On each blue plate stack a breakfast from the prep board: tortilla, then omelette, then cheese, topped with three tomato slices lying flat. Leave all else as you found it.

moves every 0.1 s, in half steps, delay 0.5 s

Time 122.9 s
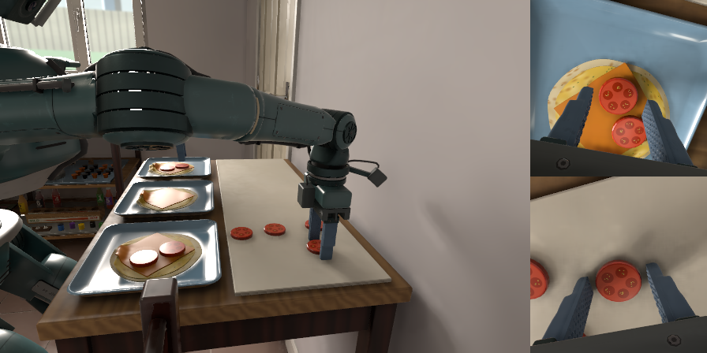C518 R527576378500600500516500401055e471507330 L438567498510599502516500401051e365518533

hold
R500498500
R500482500
R500466500
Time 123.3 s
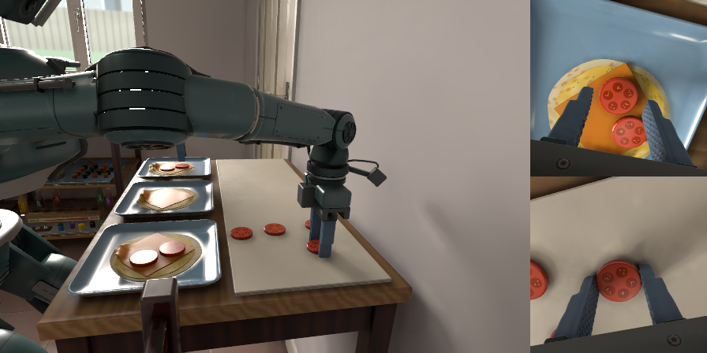C518 R527576378500600500516500401042e471507331 L438567498510599502516500401051e365518533

R500458500
R500460500
R500474500
hold
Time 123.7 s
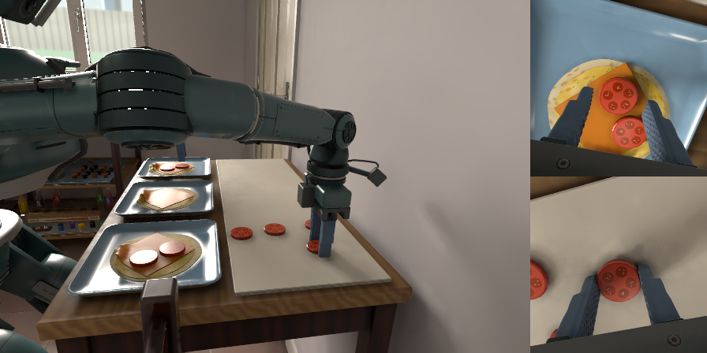C518 R527575378500600500516500401040e470507331 L438567498510599502516500401051e365518533

hold
hold
R482500500500506500500 L509500487500500500504
R462500498500514500500 L521500470
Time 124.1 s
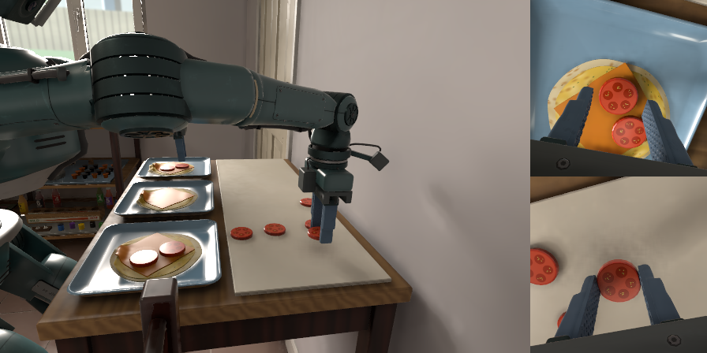C518 R527567378500600500516500401040e470503330 L438567498510599502516500401051e365518533

R434498495500526500500 L538500446500502502500
R408498496500536500500e476468441 L552500425500504502500e607440495
R394498497500542500500 L562500412500504502500
R388498496500544502500 L562498410500504502500
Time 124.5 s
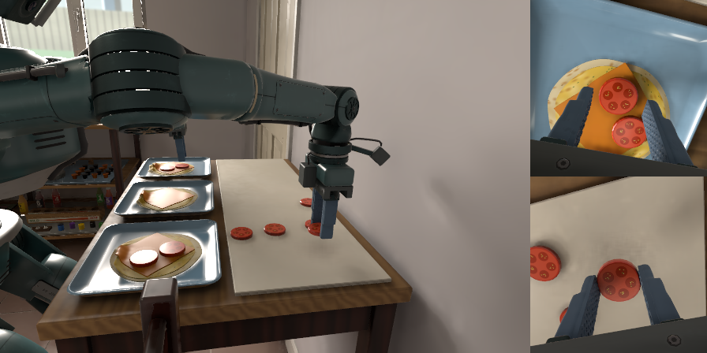C518 R525567378500600500513500401040e470503329 L439567496510599502516500401055e367517533

R388496496500544502500 L562500408500504504500
R388496496500544502500 L564500410500504502500
R388498496500546502500e475474467 L564500410500506502500
R388498496500546500500 L564500408
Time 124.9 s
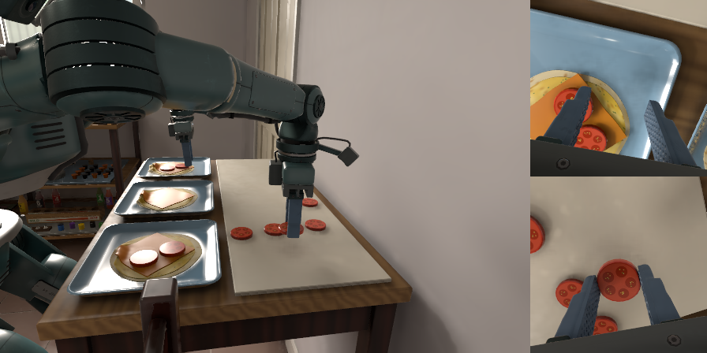C518 R508566378501600500491500400040e465497318 L449567483509600502514501401055e387506532

R388496496500544500500 L564500408498504502500e594482428
R388498496500544502500 L562500410498504502500e585488423
R392502496500544502500 L564498410500506502500e577494422
R402508498500540502500 L564500410500506502500e573502415
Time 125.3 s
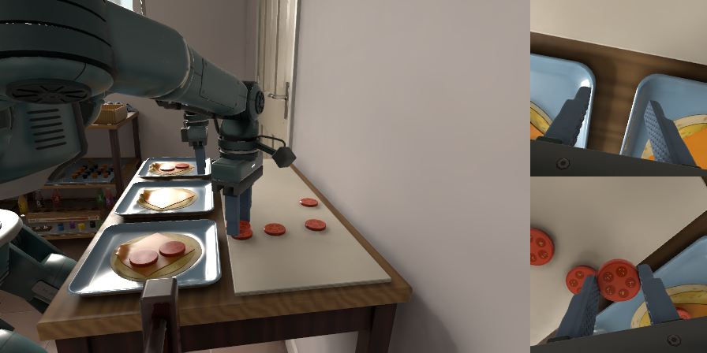C518 R484566377500600500460500409040e459492309 L462567463506600502511501401055e413498521

R432526499500528502500 L564500410e566506412
R462544500500516500500 L564500410500504502500e558510410
R484542500 L564502410500504502500e550514407
R496530500500502502511 L564500410498506502500e545518402
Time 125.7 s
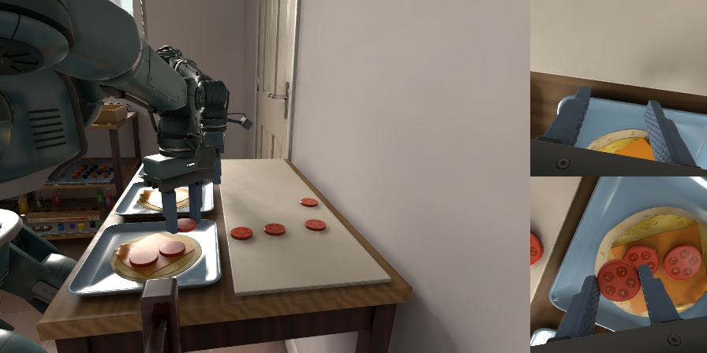C518 R458566376501600500430501429040e455488305 L477567441504600501507501400055e432495505

R500514500 L564500410e537522399
L566500410500504500500e530526391
L564502412500504502500e523530380
L561502418500504502500
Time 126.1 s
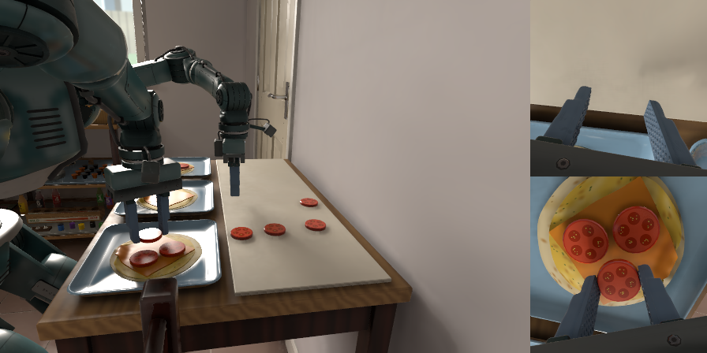C518 R451573376500600500423500436040e457489307 L490568421502600501504501400055e445497485

L547500439500504500500
L530500461
L516500484
hold
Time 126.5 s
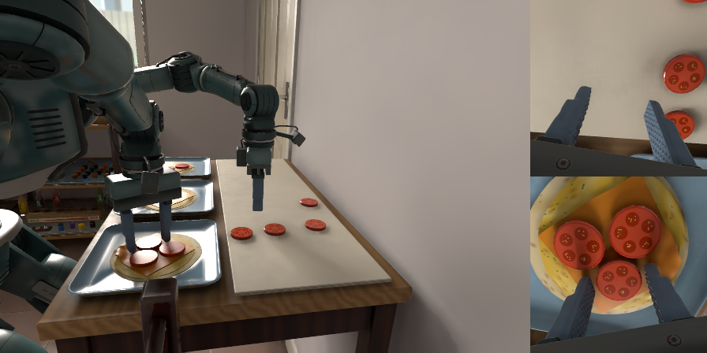C518 R451574376500600500423500437051e458490308 L501568404500600500501500400055e452503461

hold
hold
hold
R500488500 L498514498
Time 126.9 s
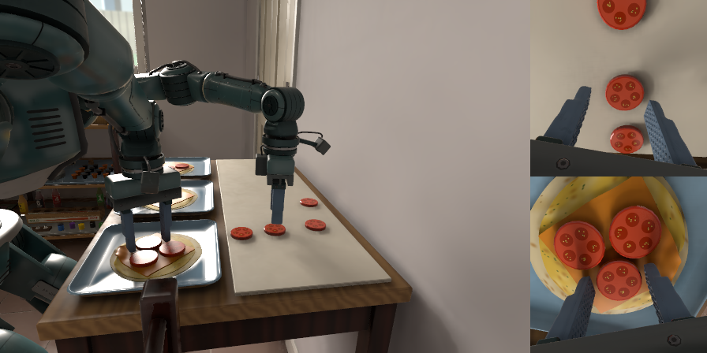C518 R451574376500600500423500436051e458490308 L508568394500600500499500400055e452508444

R500476500 L496528496
R500470500 L497536494
R498474500 L498532496
R500484500 L498520498
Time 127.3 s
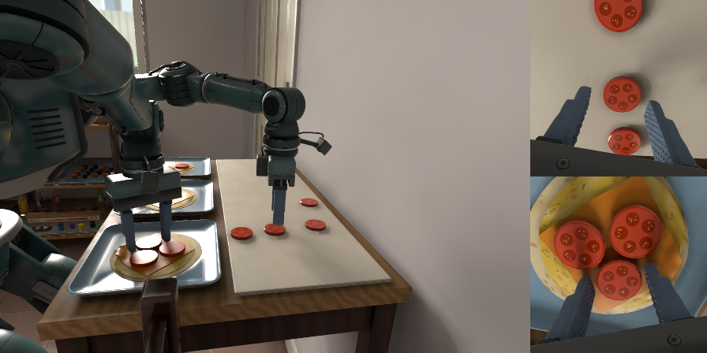C518 R451574376500600500423500437051e458490307 L508568394500600500500500400055e452508444

R500494500
hold
L500500500500500500487
hold
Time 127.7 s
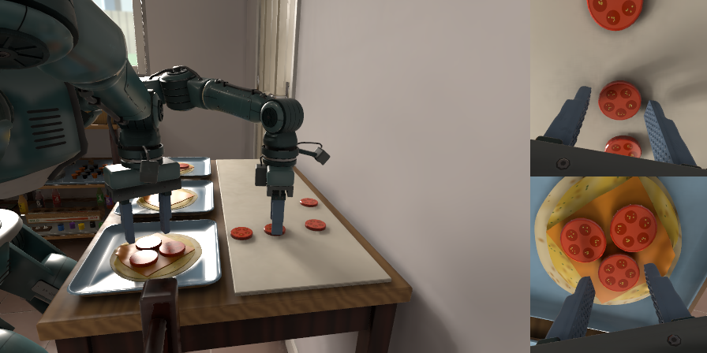C518 R451569376500600500423500437051e456487306 L507574393500600500500500400055e452511444

hold
L500500500500500500497
hold
hold
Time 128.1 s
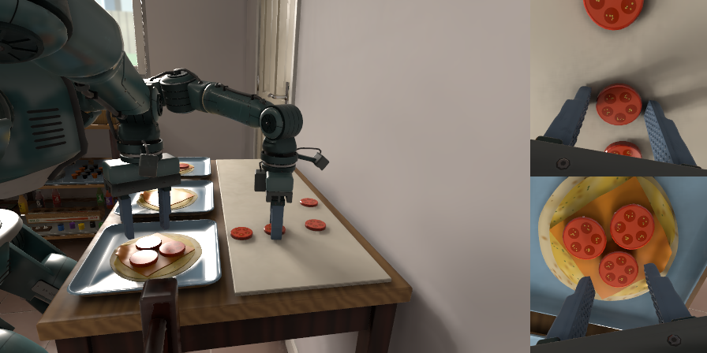C518 R451568376500600500423500437051e456487306 L507575393500600500500500400049e452512444

L500498500
L500482500
L500466500
L500458500
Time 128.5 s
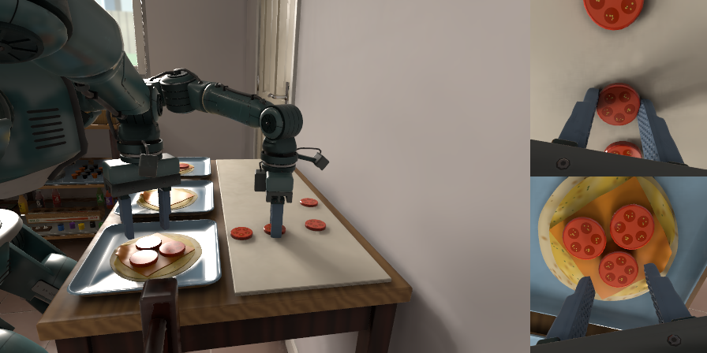C518 R451568376500600500423500437051e456487306 L507575393500600500500500400040e452512444

L500460500
L500474500
hold
hold
hold
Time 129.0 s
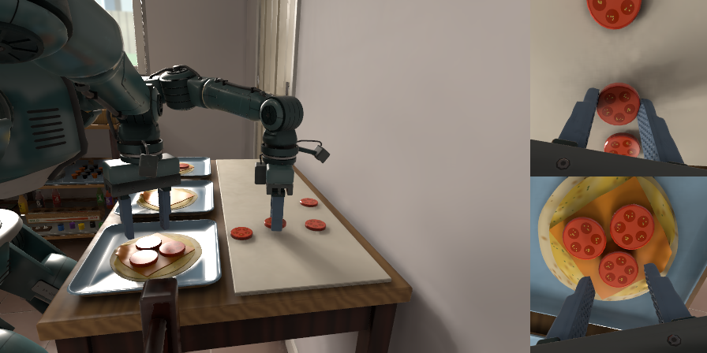C518 R451568376500600500423500437051e456487306 L507569393500600500500500400040e452509444

L491500513500504500500e501488524
L479500530500508500500e502478555
L460498554500512500500e500472591
L444498572498516502500e494472614
L435496586498520502500e483472623
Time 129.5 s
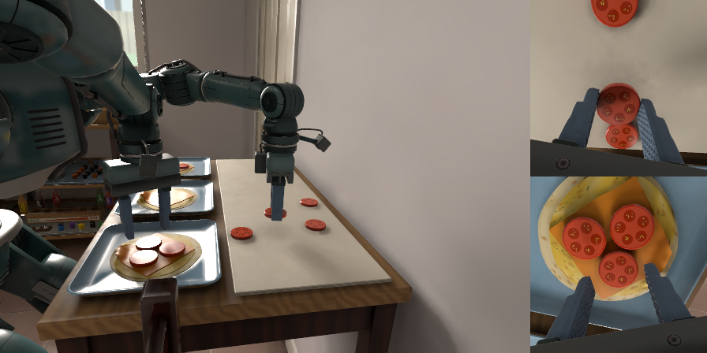C518 R451568376500600500423500437051e456487306 L507566393500600500500500400040e452507444

L430496589500520500500e473476620
L430498589500520500500e466480611
L432498589500522502500e459484604
L432498589500522502500
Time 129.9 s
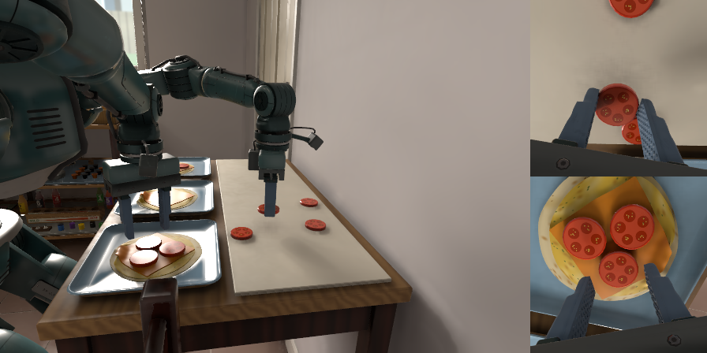C518 R451568376500600500423500437051e456487306 L501566401500600500493500400040e451502462

L430498589502520500500
L430498591502520500500
L432498591500522502500
L432498589500522502500e425502582
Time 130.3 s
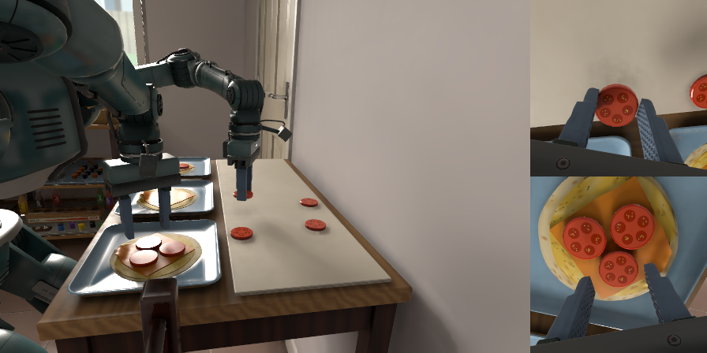C518 R451568376500600500423500437051e456487306 L485565422500600499476500403040e444498486

L432500589502520502500e417500578
L432498589502520500500
L432498589500522500500
L432498589500522502500
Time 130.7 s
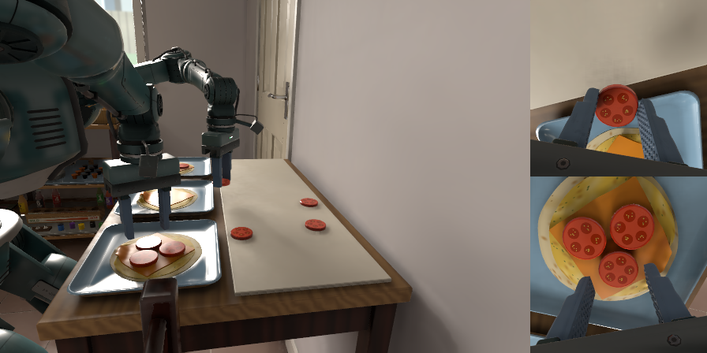C518 R451568376500600500423500437051e456487306 L473565439501600500463500407040e432498506

L432500589502520502500
L432500589502520500500
L432498589502520500500
L432498589502520502500
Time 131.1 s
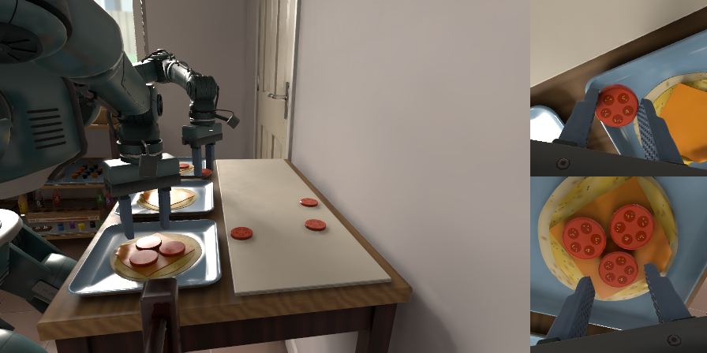C518 R451568376500600500423500437051e456487306 L459565458501600500450500414040e412500522

L432500589500522502500
L437502586500520500500
L441508578502518500500
L458528556502512502500
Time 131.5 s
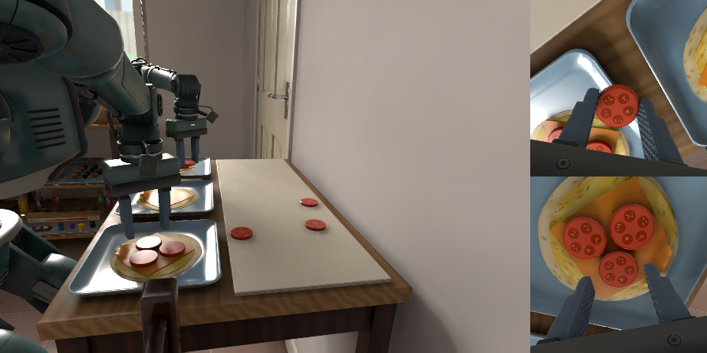C518 R451568376500600500423500437051e456487306 L444564477501600500437500422040e387508532

L478544534502508502500e459526490
L492542515
L500528504500500500511
R500500500 L498514500
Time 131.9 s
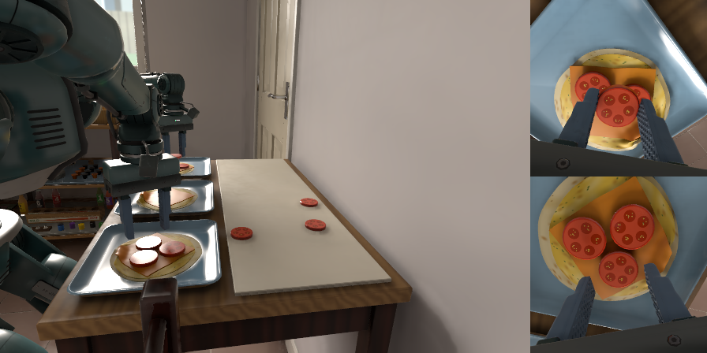C518 R451568376500600500423500437051e456487306 L431564496501600499426500433040e362519533

L500504500
hold
hold
hold
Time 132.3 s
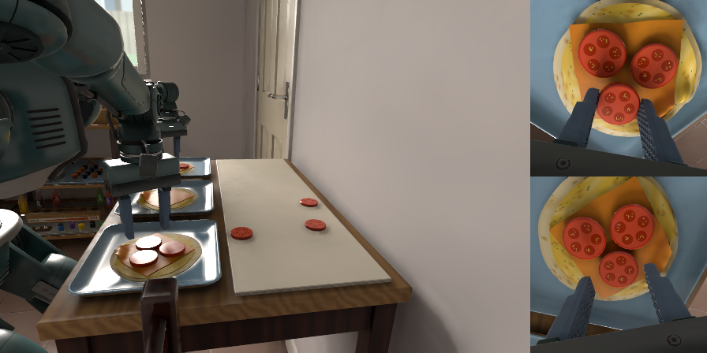C518 R451568376500600500423500437051e456487306 L426572502500600500423500437040e356522531

R517500506500492500504 L500488500
R539500512500484500500 L500476500
R568500521500474500500 L500470500
R593500530500466500500e519508528 L500472500
R607500534502460500500e522512537 L500484500
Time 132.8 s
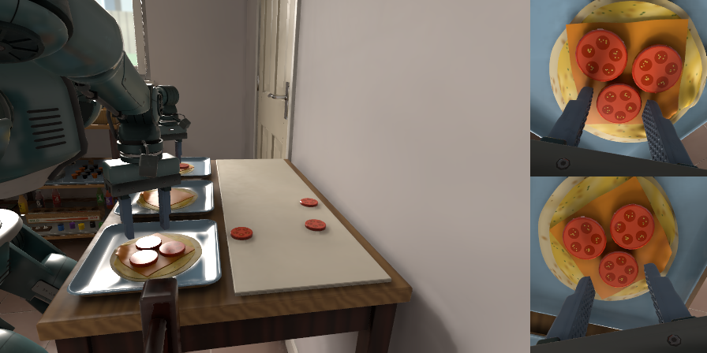C518 R451568376500600500423500437051e456487306 L426573502500600500423500436051e356522531

R611500534502456498500e526520541
R611500534500456498500e527522545 L500500500
R611500536500458498500e528522553
R611500536500458500500e528526557
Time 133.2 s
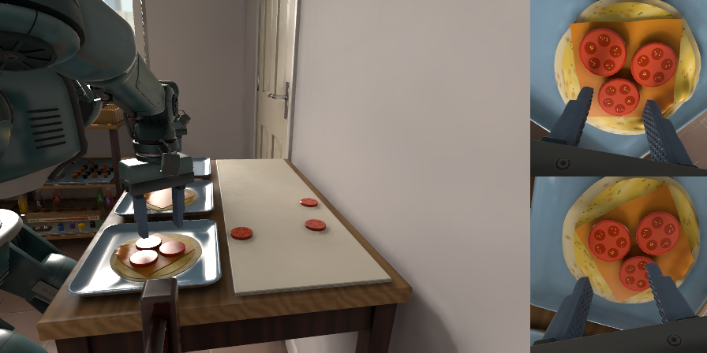C518 R461568379500600500433500426055e459489310 L426568502500600500423500436051e357522531

R611500536502456500500e527530563
R613500536502456498500e523530567 L500500500
R611500536502458498500e522532579
R607500534500460498500
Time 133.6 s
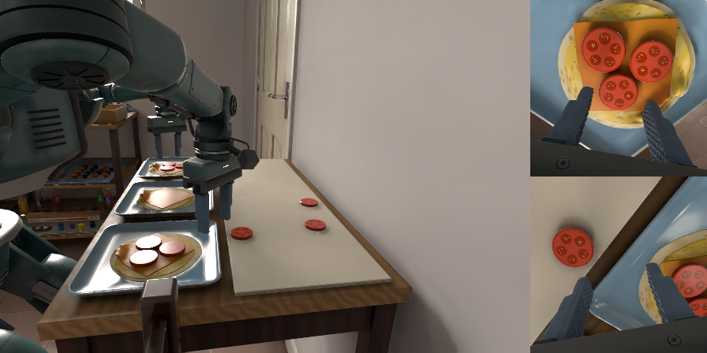C518 R485568386500600500458500409055e464493319 L426567502500600500423500436051e357522531

R599500533500462498500
R580500527500468498500
R556500518500478498500
R531500509500488498500
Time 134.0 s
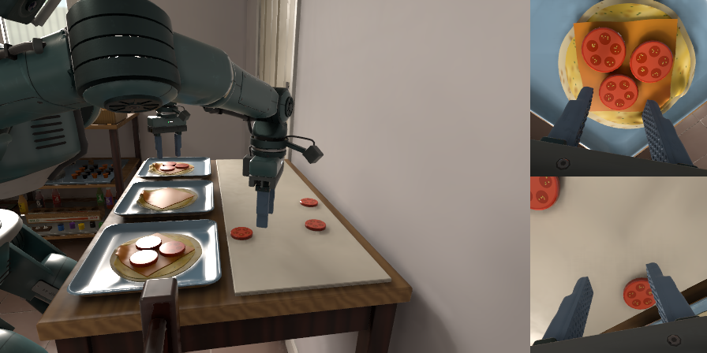C518 R508568394499600500488500401055e470500334 L426567502500600500423500436051e357522531

hold
hold
hold
R500514500
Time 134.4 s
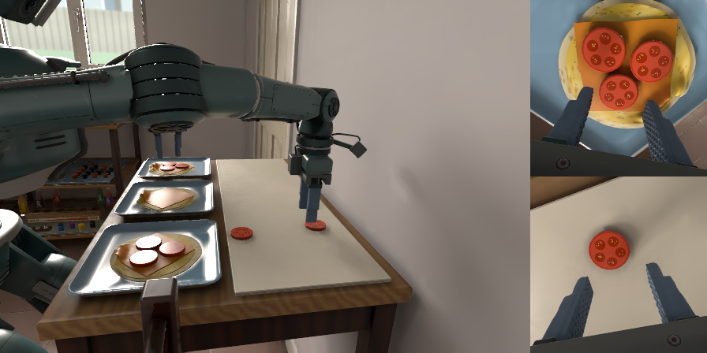C518 R527568399499600500513500401055e471507352 L426567502500600500423500436051e357522531

R500528500
R498536500
R498532500
R500520500
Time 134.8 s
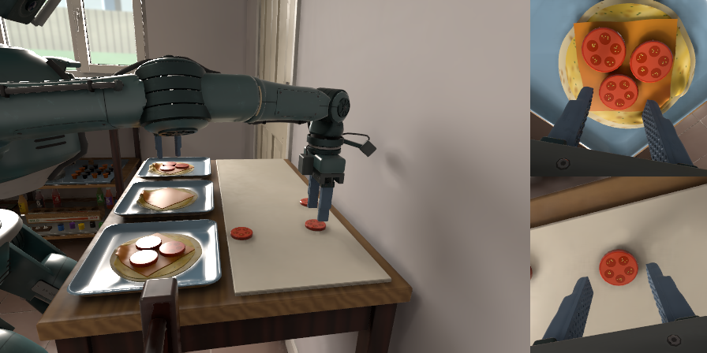C518 R530568400500600500517500401055e471508354 L426567502500600500423500436051e357522531

hold
hold
R500500502500500498487
hold
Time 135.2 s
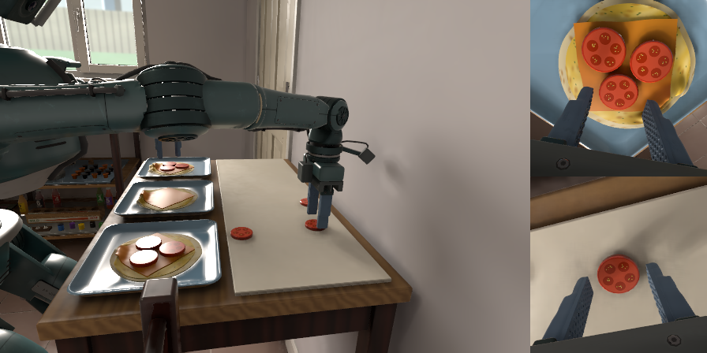C518 R529575400500600500517500401055e471511354 L426567502500600500423500436051e357522531

R500500500500500500500
hold
hold
hold
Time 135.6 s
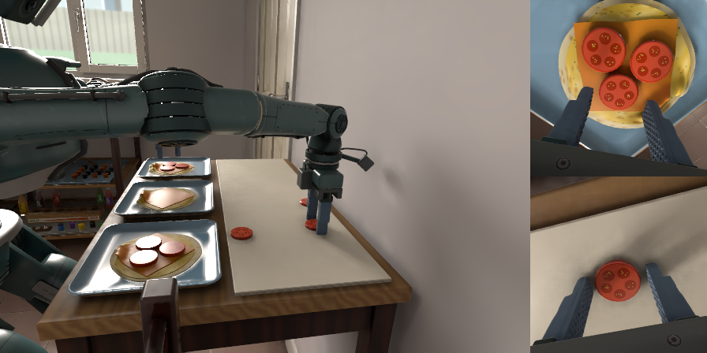C518 R529576400500600500517500401055e471512354 L426567502500600500423500436051e357522531

hold
hold
hold
hold
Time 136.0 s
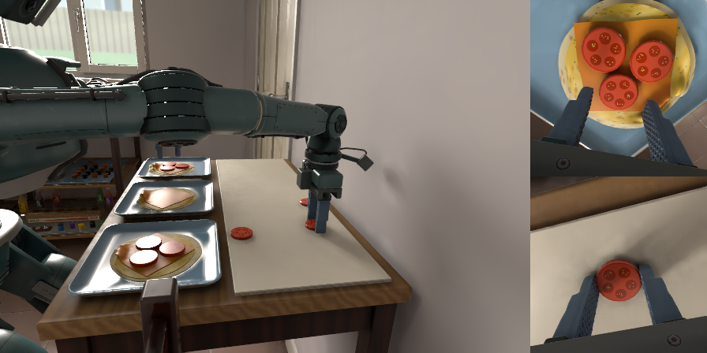C518 R529576400500600500517500401042e471512354 L426567502500600500423500436051e357522531

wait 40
R500496500
R500482500
R500466500
R500458500
R500460500
R498476500
R500492500
hold
R500500500
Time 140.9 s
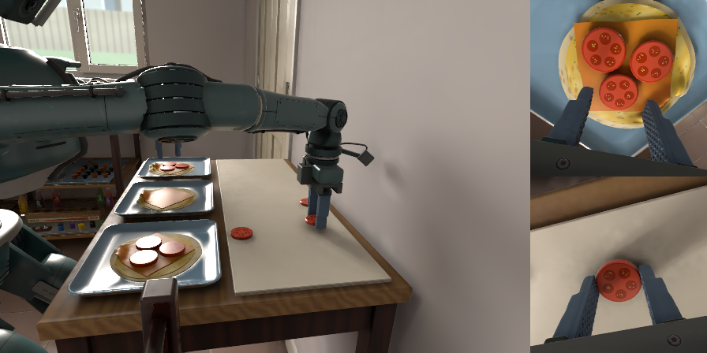C518 R529571400500600500517500401042e471509353 L426567502500600500423500436051e357522531

hold
hold
R485498504
R463498510
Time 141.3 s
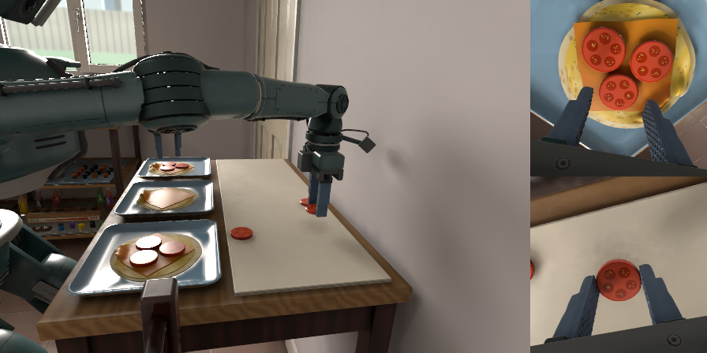C518 R530567400500600500517500401042e471507353 L426567502500600500423500436051e357522531

R434498519
R409500524e497464455
R394498529e496466463
R390498531e493470471
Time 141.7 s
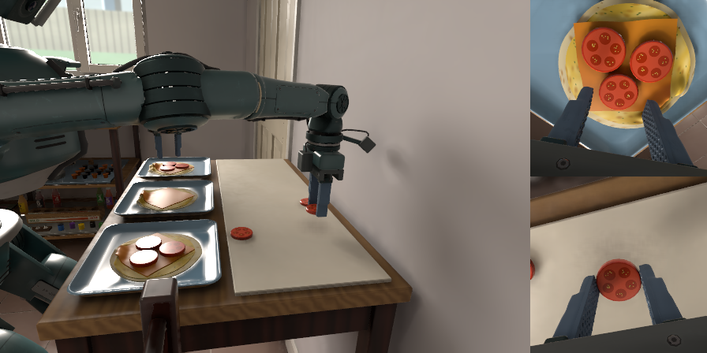C518 R528567401500600500517500401042e471507352 L426567502500600500423500436051e357522531

R390498532
R390500531
R390498532
R390498532
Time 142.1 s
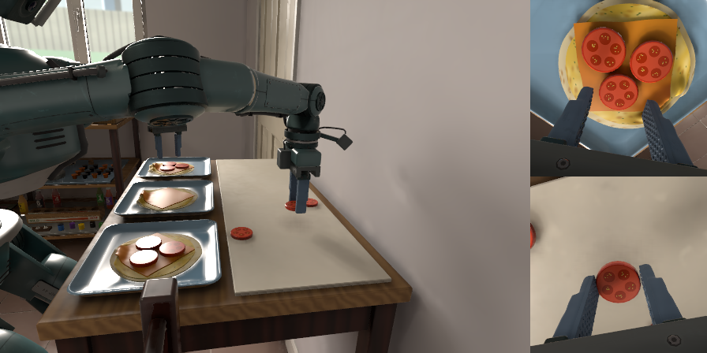C518 R514567405501600500517500401042e470500343 L426567502500600500423500436051e357522531

R390498532498500502500
R392500531e491474531
R392500533
R392500531500500500500
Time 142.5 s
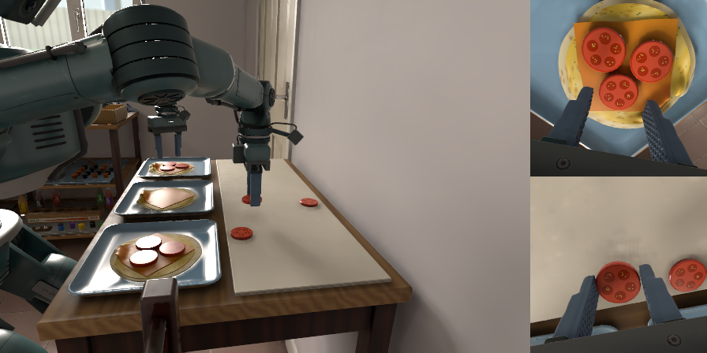C518 R490566412501600500517500401042e469495341 L426567502500600500423500436051e357522531

R394498531
R401498528
R421498522
R448500515
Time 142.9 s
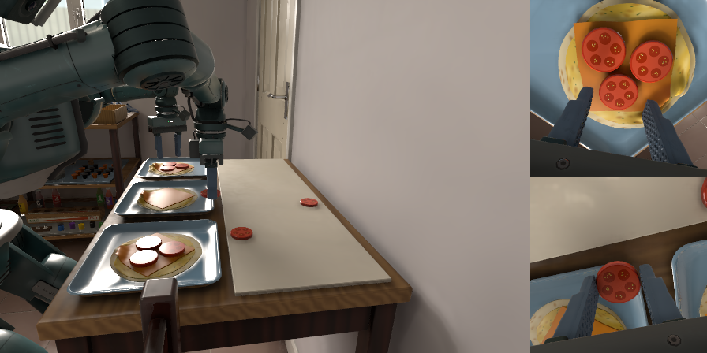C518 R467566419500600500517500401042e467490348 L426567502500600500423499436051e357522531

R477500508
R494500503
R500500500
hold
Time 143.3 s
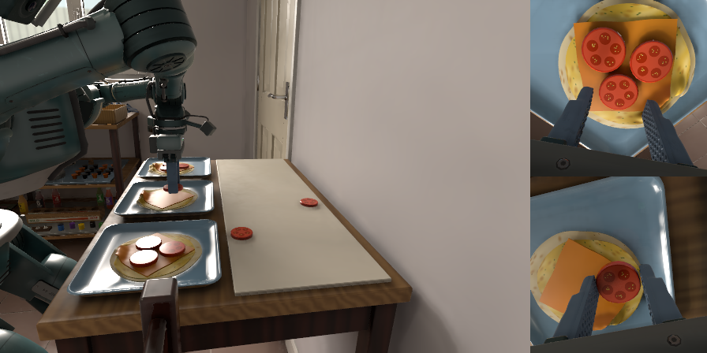C518 R445565425501600500517500401042e465487357 L426567502500600500423500436051e357522531

R500502500
R500508504
R499516508
R499530506
